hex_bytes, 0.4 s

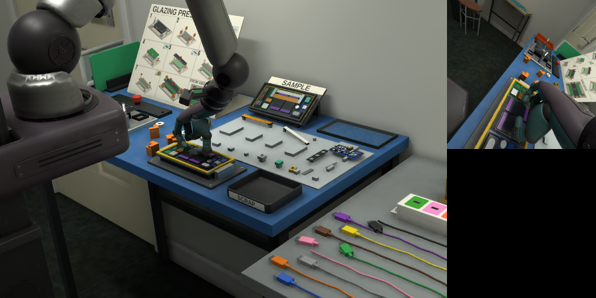R -117 590 1266, -5 100 -5, -70 0 71, 20, tips 17 23 107, 17 70 109, 6 45 63, -10 42 56, -22 41 51. Base. Camera 617, -3 42 91, 100 8 0

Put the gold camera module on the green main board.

80B8037DA800800800D0C8008008007F37FF7F48007FF85E80280383C8037F7832800800800
